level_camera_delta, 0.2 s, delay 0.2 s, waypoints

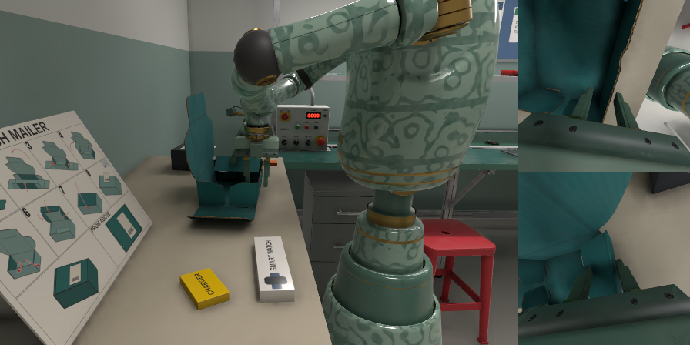R -76 288 1128, -45 87 -18, 6 23 97, 43. L -3 299 947, -1 100 0, 100 1 -6, 38. Base. Camera 361, 0 28 96, 100 -1 0

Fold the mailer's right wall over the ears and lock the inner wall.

R499502501501501500499 L499500500500500500495 B500500500
